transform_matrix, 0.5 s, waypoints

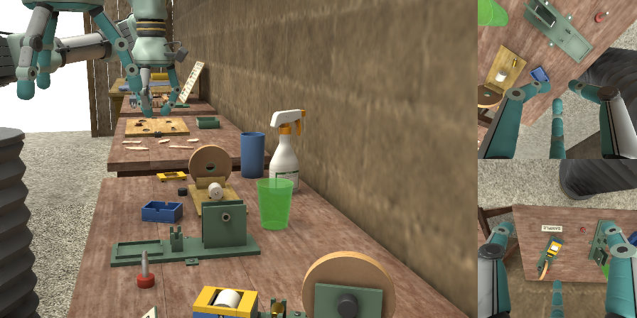R 445 -78 374, 0 0 -100, 0 100 0, 142, tips 0 -82 147, 71 41 147, -71 41 147. L 368 319 289, -1 -1 -100, 10 -100 1, 31, tips 0 29 146, 18 -10 147, -18 -10 147. Base. Camera 826 -623 420, -27 94 -23, 96 28 0
right matrix: -1.000 0.000 -0.003 0.445 0.000 1.000 -0.001 -0.078 0.003 -0.001 -1.000 0.374; gripper: 0.142; thumb: 0.000 -0.082 0.147; index: 0.071 0.041 0.147; middle: -0.071 0.041 0.147
left matrix: 0.995 0.099 -0.007 0.368 0.099 -0.995 -0.006 0.319 -0.007 0.005 -1.000 0.289; gripper: 0.031; thumb: 0.000 0.029 0.146; index: 0.018 -0.010 0.147; middle: -0.018 -0.010 0.147
base: 0.000 0.000 0.000

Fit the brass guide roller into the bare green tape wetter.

left matrix: 0.872 0.490 0.003 0.419 0.490 -0.872 0.002 0.448 0.004 -0.001 -1.000 0.141; index: 0.019 -0.010 0.147
